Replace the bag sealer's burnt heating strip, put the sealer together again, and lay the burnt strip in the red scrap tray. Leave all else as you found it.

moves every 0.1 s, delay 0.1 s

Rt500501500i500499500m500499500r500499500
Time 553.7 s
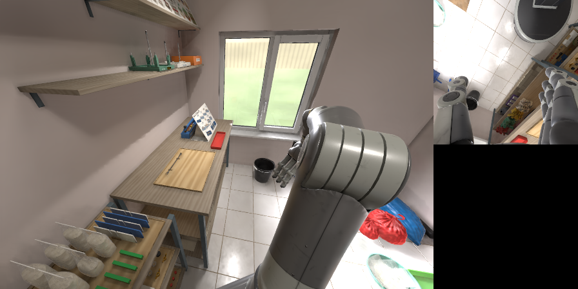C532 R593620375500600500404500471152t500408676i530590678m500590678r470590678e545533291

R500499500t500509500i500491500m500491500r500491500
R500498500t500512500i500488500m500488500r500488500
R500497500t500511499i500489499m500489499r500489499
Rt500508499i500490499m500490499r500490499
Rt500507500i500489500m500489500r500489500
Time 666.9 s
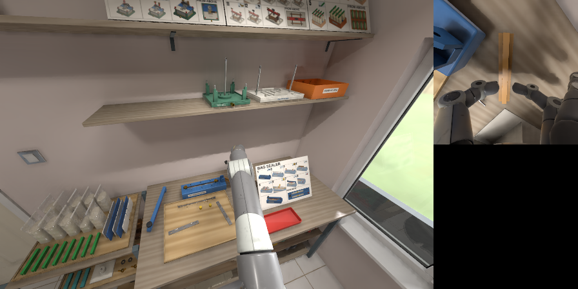C532 R537710455501600504559496581039t500468667i530624657m500531670r470624657e524603362

Rt500445511m500554510
Rt500455500
Rt500475496m500524497
Rt500488497
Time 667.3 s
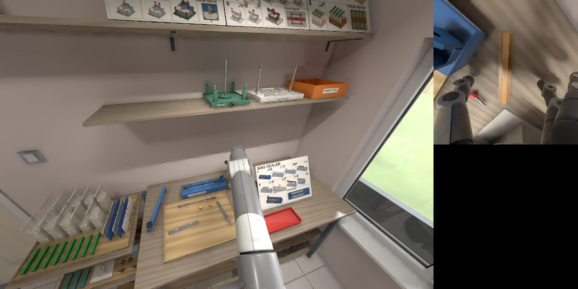C532 R537710455501600504559496581145t500415678i530624657m500583680r470624657e524603362

hold
R500497500t500503499m500497499
R500485500t500511500m500488500
R499470500t500511499
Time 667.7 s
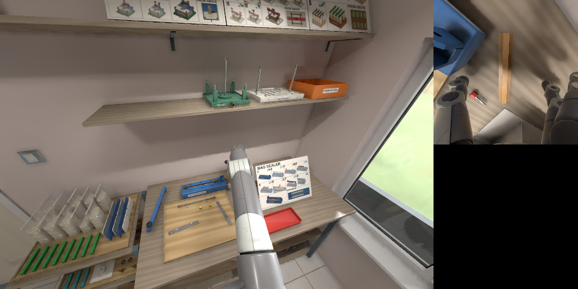C532 R537708455501600504559496581152t500411677i530624657m500587679r470624657e524603361

R496461499500499500500t500510499m500489499
R492460497499497500500t500508499m500489499
R483462495499493500500t500507500m500489500
R473467492499490500500t500506500m500488500
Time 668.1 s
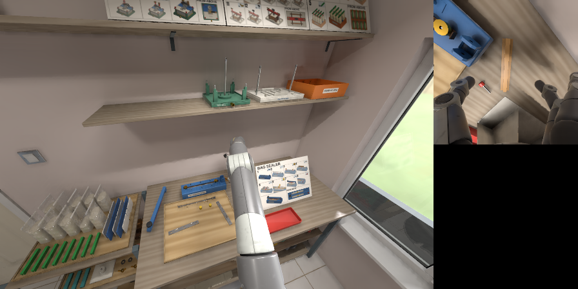C532 R534692455501600504555496583125t500423676i530624657m500572678r470624657e523594359

R463476490498487500500t500507500m500487500
R456486488498485500500t500507500m500488500
R453495488498483500500t500508500m500488500
R453499487498483500500t500508500m500488500
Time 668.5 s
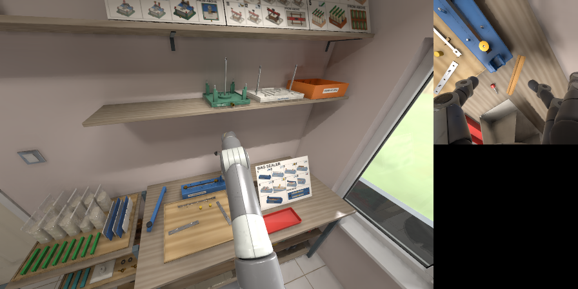C532 R517683450500600503537497593103t500431676i530624657m500557678r470624657e516584354

R455507488498484500500t500509500m500488500
R462514490498486500500t500510500m500488500
R476520494499492500500t500510500m500488500
R491522498500497500500t500510500m500488500
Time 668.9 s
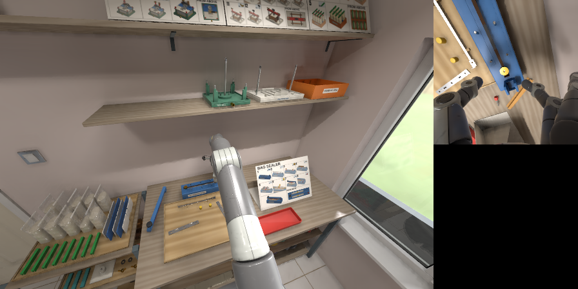C532 R498688445500600500514499599076t500442676i530624657m500541678r470624657e508584352

R498515499t500509500m500488500
Rt500511500m500489500
Rt500511500m500495500
Rt500512500m500496500
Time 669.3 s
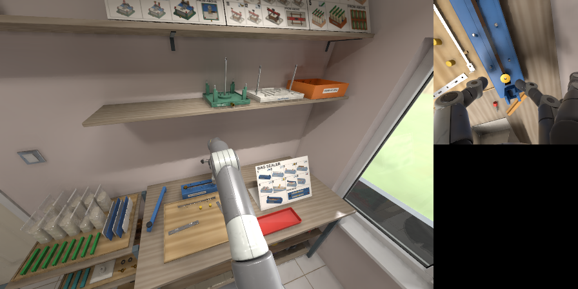C532 R497692445500600500513500599054t500452676i530624657m500529678r470624657e507586353

Rt500512500
Rt500513499
Rt500505500
Rt500503499i500498501m500493498r500499501
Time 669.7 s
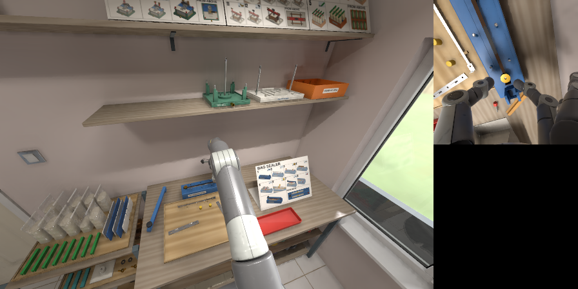C532 R497692445500600500513500599038t500465676i530624657m500527678r470624657e507586353

Rt500504500i500501500m500499500r500501500
R500501500t500505500m500501500
R500505500t500505500m500503501
R500510500499500500500t500503499i500499501m500496499r500499501
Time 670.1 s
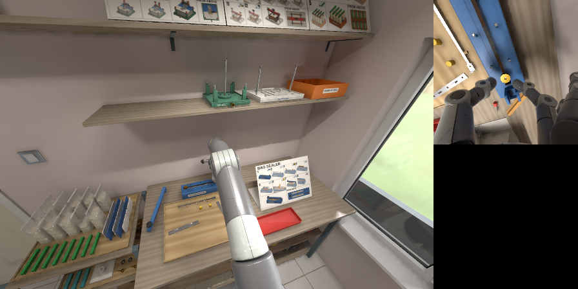C532 R497692445500600500513500599032t500469676i530625657m500525678r470625657e507586353

R500511500t500506498i500494505m500488497r500496503
R500510500t500501500i500501500m500501500r500501499
R499509499
R500509499500502500500t500502501m500500502
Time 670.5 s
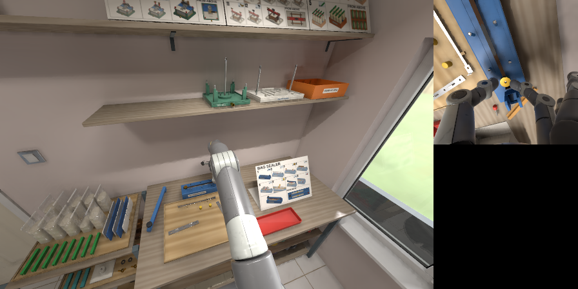C532 R497697445500600499513501599027t500472675i530624657m500523677r470624658e507589355

R500506500500511500500t500504501m500497501
R500502501500518500500
R500500500501513500500t500505500m500501500
R500500500501501500500t500502499i500499501m500496498r500499500
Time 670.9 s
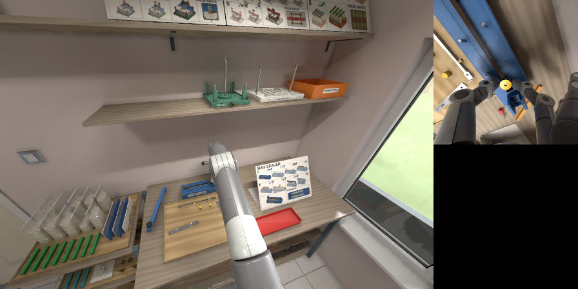C532 R497699445500600499530501595022t500476676i530625657m500521678r470625657e506590355

R500499500500478501500t500506497i500494505m500487495r500496503
R500500500500458501500t500510495i500493506m500480492r500493506
R501500500500450500500t500515494i500493506m500475490r500492506
R500499499500448500500t500516494i500492506m500474489r500492506
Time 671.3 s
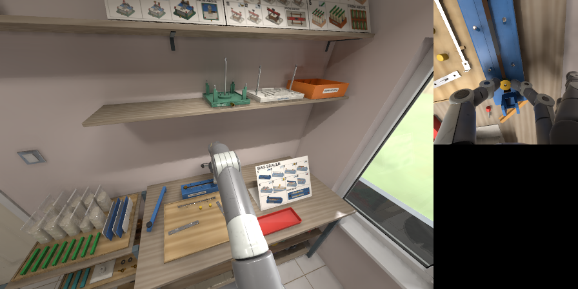C532 R497699444499600500488500599018t500477675i530620661m500519677r470620661e508590355

R499499499500449500500t500517494i500492506r500492506
R500499500500451500500t500514495m500477491r500494504
R500499500500467500500t500506498i500501499m500491497r500499500
Rt500499500i500505496m500501500r500504497
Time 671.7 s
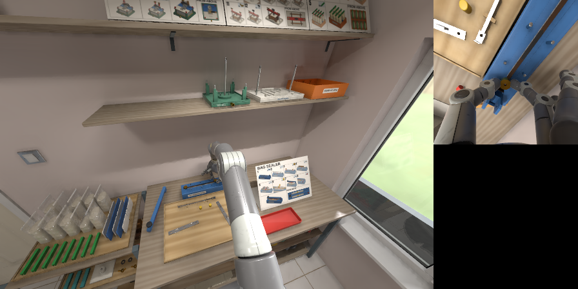C532 R497699445500600500424500565017t500478675i530612667m500518677r470611668e513589356

Rt500498500m500502500
R500500500500503500500t500498500m500502500
R500500500500519500500
R500500500500539500500
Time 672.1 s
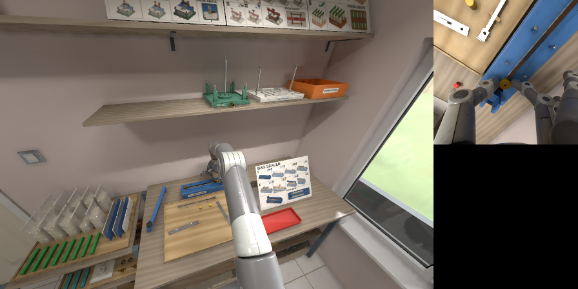C532 R497699445500600500425500566023t500475675i530617663m500521678r470615664e514589356

R500500500500549500500
R500500499500551500500t500501500
R500500499500552500500t500501499
R500500500500552500500t500501500i500508494m500501500r500510493
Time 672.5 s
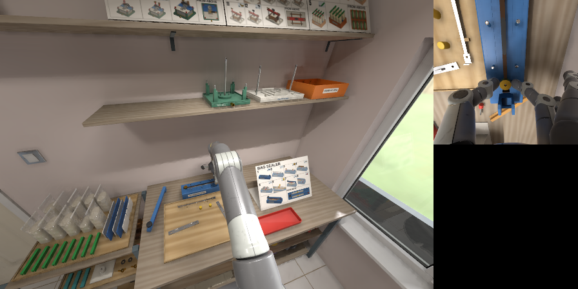C532 R497699444500600500490500600023t500475675i530617663m500522678r470615664e509589355

R500500500500536500500t500501500i500507494m500497499r500509493
Rt500507498i500501500m500487496r500502498
R500500500500486500500t500514495i500495504m500477491r500493506
R500500499500462500500t500515495i500493505m500476490
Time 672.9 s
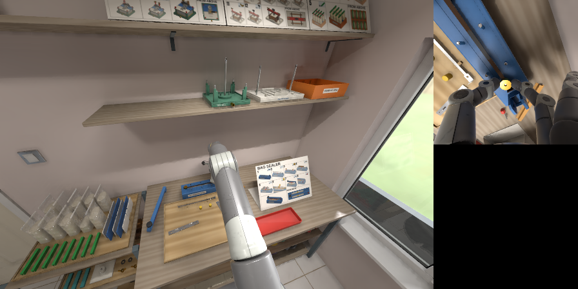C532 R497699445500600500529500596020t500477675i530620661m500520677r470621660e506590354

R501499499500450500500t500515495i500492506m500477490r500492506
R501499500500448500500t500514495i500492506m500478491r500492506
R501499500500449500500t500512496i500492505m500479492r500492505
R501499500500449500500i500492505m500481493r500492505
